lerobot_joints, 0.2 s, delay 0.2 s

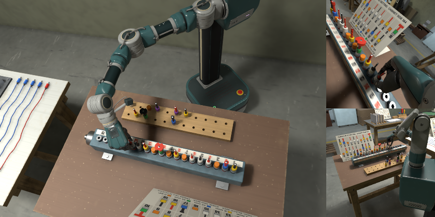R joints 85 99 -79 57 112 -66 -28, 359 -723 914, 4 16 -99, 96 -27 0, 9, tips 18 28 125, 16 60 126, 7 45 63, -10 43 56, -22 41 51. Torso joints 571. Base. Camera 808 -673 1874, -47 13 -87, 49 86 -13
{"j1.pos": 85.5, "j2.pos": 99.4, "j3.pos": -79.4, "j4.pos": 56.8, "j5.pos": 112.3, "j6.pos": -66.5, "j7.pos": -28.0, "grip.pos": 9, "thumb_x.pos": 17.6, "thumb_y.pos": 28.2, "thumb_z.pos": 124.6, "index_x.pos": 15.6, "index_y.pos": 59.6, "index_z.pos": 125.7, "middle_x.pos": 6.5, "middle_y.pos": 44.6, "middle_z.pos": 63.0, "ring_x.pos": -9.7, "ring_y.pos": 43.5, "ring_z.pos": 55.6, "little_x.pos": -22.0, "little_y.pos": 41.4, "little_z.pos": 50.9, "t1.pos": 571.1, "forward.pos": 0.0, "left.pos": 0.0, "turn_left.pos": 0.0}

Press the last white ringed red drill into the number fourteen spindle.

{"j1.pos": 85.9, "j2.pos": 99.0, "j3.pos": -77.1, "j4.pos": 56.2, "j5.pos": 110.4, "j6.pos": -68.6, "j7.pos": -27.3, "grip.pos": 15, "thumb_x.pos": 17.1, "thumb_y.pos": 24.6, "thumb_z.pos": 124.5, "index_x.pos": 15.0, "index_y.pos": 65.4, "index_z.pos": 125.6, "middle_x.pos": 6.5, "middle_y.pos": 44.7, "middle_z.pos": 64.0, "ring_x.pos": -9.8, "ring_y.pos": 42.6, "ring_z.pos": 57.5, "little_x.pos": -21.5, "little_y.pos": 41.0, "little_z.pos": 51.2, "t1.pos": 571.2, "forward.pos": -0.1, "left.pos": 0.0, "turn_left.pos": 0.0}
